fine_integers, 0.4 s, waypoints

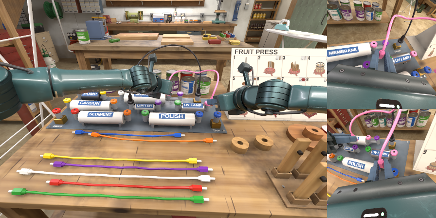R 595 -157 128, 77 37 -52, 44 -90 0, 15. L 686 8 128, 77 -37 -52, -43 -90 0, 16. Base. Head 2 33. Camera 119 3 403, 84 3 -55, 3 -100 0
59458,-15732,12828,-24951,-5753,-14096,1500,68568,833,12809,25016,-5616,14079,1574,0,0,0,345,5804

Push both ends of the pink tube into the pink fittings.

60840,-16055,12366,-24906,-5304,-14340,0,69503,-423,12544,24997,-5399,14249,0,6,-13,-6,346,5804
